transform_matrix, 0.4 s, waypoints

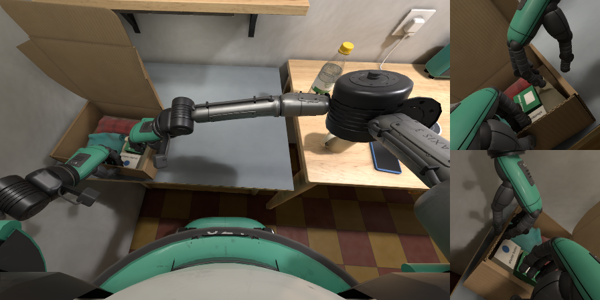R 364 229 80, 2 18 -98, 16 97 18, 33, tips 15 23 124, 21 71 125, 4 70 125, -12 70 122, -27 73 109. L 316 321 68, 14 -2 -99, -98 16 -15, 0, tips 16 -37 124, 21 -49 124, 5 -50 123, -13 -50 122, -28 -51 109. Base. Head 0 55. Camera 126 0 545, 46 0 -89, 0 -100 0
right matrix: -0.986 0.164 0.021 0.364 0.165 0.970 0.178 0.229 0.009 0.179 -0.984 0.080; gripper: 0.033; thumb: 0.015 0.023 0.124; index: 0.021 0.071 0.125; middle: 0.004 0.070 0.125; ring: -0.012 0.070 0.122; little: -0.027 0.073 0.109
left matrix: -0.161 -0.976 0.145 0.316 -0.987 0.160 -0.018 0.321 -0.005 -0.146 -0.989 0.068; gripper: 0.000; thumb: 0.016 -0.037 0.124; index: 0.021 -0.049 0.124; middle: 0.005 -0.050 0.123; ring: -0.013 -0.050 0.122; little: -0.028 -0.051 0.109
base: 0.000 0.000 0.000
head: 0.001 0.959

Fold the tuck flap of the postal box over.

right matrix: -0.986 0.164 0.020 0.364 0.165 0.970 0.178 0.229 0.010 0.179 -0.984 0.069; index: 0.021 0.070 0.125
left matrix: -0.152 -0.978 0.144 0.316 -0.988 0.151 -0.020 0.322 -0.002 -0.145 -0.989 0.063; thumb: 0.020 -0.063 0.113; index: 0.020 -0.037 0.118; middle: 0.005 -0.047 0.122; ring: -0.012 -0.047 0.121; little: -0.025 -0.048 0.108
